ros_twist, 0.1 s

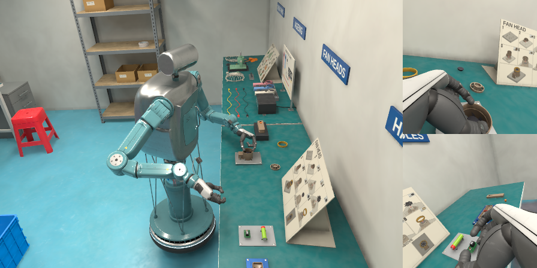R 457 -463 148, 78 38 -50, 44 -90 0, 17, tips 17 24 106, 17 69 107, 7 44 74. L 463 45 66, 20 -80 -57, -97 -24 1, 22, tips 18 -20 124, 18 -71 124, 6 -44 74. Base. Camera 737 -1438 1045, -31 81 -50, 95 31 -7

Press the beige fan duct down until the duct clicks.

right_twist: {linear: {x: 0.000, y: 0.000, z: 0.000}, angular: {x: 0.00, y: 0.00, z: 0.00}}
right_gripper: {position: 0.017}
right_thumb: {thumb_x: 0.000, thumb_y: 0.000, thumb_z: 0.000}
right_index: {index_x: 0.000, index_y: 0.000, index_z: 0.000}
right_middle: {middle_x: 0.000, middle_y: 0.000, middle_z: 0.000}
left_twist: {linear: {x: 0.004, y: 0.001, z: 0.005}, angular: {x: 0.00, y: 0.00, z: 0.00}}
left_gripper: {position: 0.033}
left_thumb: {thumb_x: 0.001, thumb_y: 0.024, thumb_z: -0.001}
left_index: {index_x: 0.003, index_y: -0.027, index_z: -0.003}
left_middle: {middle_x: 0.000, middle_y: 0.000, middle_z: 0.000}
cmd_vel: {linear: {x: 0.000, y: 0.000}, angular: {z: 0.00}}
